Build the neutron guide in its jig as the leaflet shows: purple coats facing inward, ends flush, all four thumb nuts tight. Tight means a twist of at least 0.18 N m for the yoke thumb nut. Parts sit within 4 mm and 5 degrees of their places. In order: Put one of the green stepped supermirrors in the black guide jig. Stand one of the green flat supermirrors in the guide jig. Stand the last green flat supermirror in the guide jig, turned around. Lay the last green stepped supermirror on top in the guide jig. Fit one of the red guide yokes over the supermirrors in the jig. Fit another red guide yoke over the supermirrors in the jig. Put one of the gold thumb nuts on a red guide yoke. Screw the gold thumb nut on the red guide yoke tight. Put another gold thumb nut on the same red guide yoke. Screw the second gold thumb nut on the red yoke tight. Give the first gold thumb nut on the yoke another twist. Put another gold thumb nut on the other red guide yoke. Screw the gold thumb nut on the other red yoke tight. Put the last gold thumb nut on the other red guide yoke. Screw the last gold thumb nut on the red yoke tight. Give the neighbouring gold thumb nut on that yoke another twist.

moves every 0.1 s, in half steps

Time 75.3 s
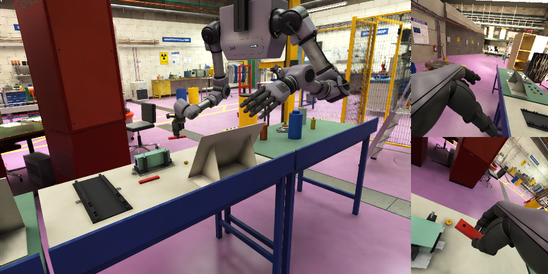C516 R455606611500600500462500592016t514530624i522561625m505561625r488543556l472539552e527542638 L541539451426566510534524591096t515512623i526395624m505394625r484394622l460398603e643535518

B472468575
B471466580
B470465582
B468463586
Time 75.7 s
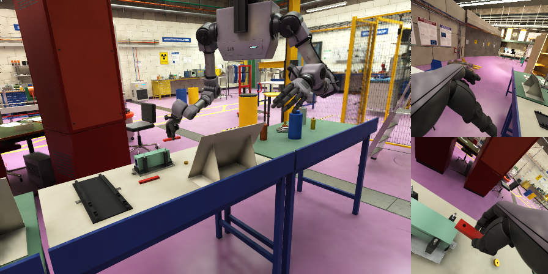C516 R447606603500600500442500581016t514530624i522561625m505561625r488543556l472539552e512542646 L568539467425566493512524596096t515512623i526395624m505394625r484394622l460398603e652535555

B468462588
B469463586
R500498498498500500500 B469463585
B469465582
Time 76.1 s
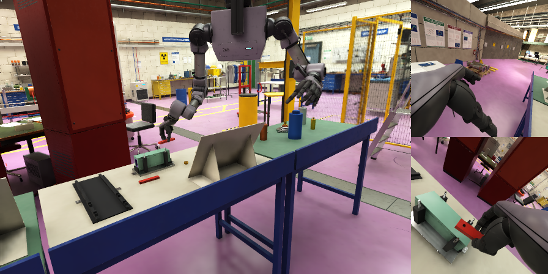C516 R441606594500600500424500565016t514530624i522561625m505561625r488543556l472539552e494542651 L591539491429566475488524596096t515512623i526395624m505394625r484394622l460398603e651535597

B471467578
B473469574
R498500498 B475471567
B477474560
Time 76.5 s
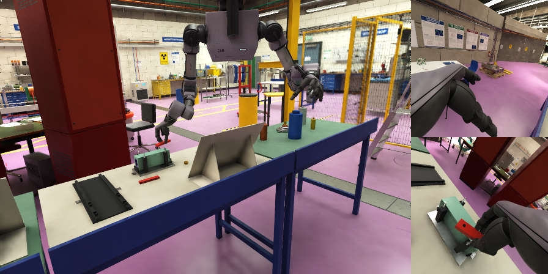C516 R438606584500600500412500548016t514530624i522561625m505561625r488543556l472539552e477542652 L606539515436566461469524592096t515512623i526395624m505394625r484394622l460398603e642535631

B479477554
B483482545
B486486536
B490490526
